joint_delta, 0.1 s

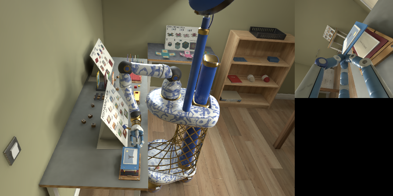R joints -20 73 23 123 111 64 -20, 207 454 80, -26 95 -16, 3 -15 -99, 0, tips 0 -7 146, 6 5 146, -5 5 147. Torso joints 592. Base. Camera 67 1292 1060, 10 -80 -59, -98 -17 7

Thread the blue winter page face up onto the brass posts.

R492510504488507497498522t500521486i476485480m525484479
